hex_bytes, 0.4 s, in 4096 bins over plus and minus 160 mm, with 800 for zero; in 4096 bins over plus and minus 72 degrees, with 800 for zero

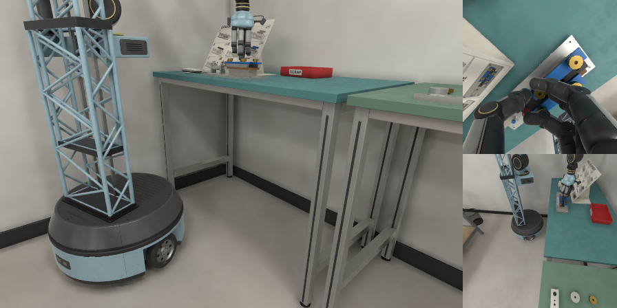R 46 2 1299, 0 100 0, -12 0 -99, 32, tips 0 -28 175, 30 -9 161, 0 27 178, -30 -17 149. Base. Camera 951, 0 35 94, 100 -1 0

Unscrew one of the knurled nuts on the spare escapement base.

800800800800800800E758008657FF800800800800779806800800800800800800
